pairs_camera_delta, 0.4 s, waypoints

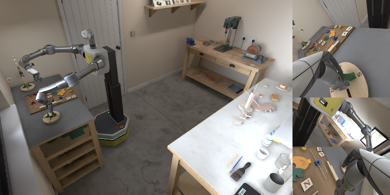R -1166 -178 1879, 8 89 45, 91 11 -39, 26, tips 15 21 122, 17 80 123, 7 47 80, -11 44 71. L -945 142 1731, 5 90 43, 30 40 -86, 0, tips 18 -41 122, 19 -61 124, 7 -49 68, -11 -47 60. Base. Camera 2081, 0 -81 -59

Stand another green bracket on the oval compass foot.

R: position x=+0 y=+0 z=+0 grip=+1 thumb thumb_x=+0 thumb_y=+1 thumb_z=+0 index index_x=+0 index_y=+1 index_z=+0 middle middle_x=-1 middle_y=+0 middle_z=+0 ring ring_x=+0 ring_y=+0 ring_z=+0 | L: position x=+0 y=+2 z=+2 rotation rx=+0.7 ry=-0.1 rz=+0.2 grip=+1 thumb thumb_x=+2 thumb_y=-12 thumb_z=-5 index index_x=+2 index_y=+11 index_z=-5 middle middle_x=+0 middle_y=+0 middle_z=+0 ring ring_x=+0 ring_y=+0 ring_z=+0 | base forward=+0 left=+0 turn_left=+0.0
